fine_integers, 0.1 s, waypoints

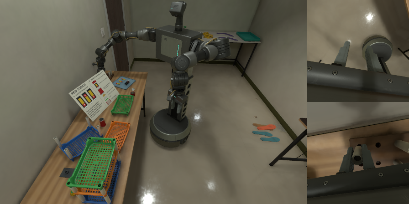R 502 -666 71, 15 -15 -98, -72 -69 0, 18. L 578 412 336, 0 1 -100, -13 -99 -1, 36. Base. Camera 1142 765 943, -55 -53 -65, -70 72 1
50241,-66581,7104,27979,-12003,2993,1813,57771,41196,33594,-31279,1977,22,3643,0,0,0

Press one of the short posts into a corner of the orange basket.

51069,-65461,14036,27970,-12008,2981,44,57815,41174,33574,-31362,1997,-51,3643,-27,0,6
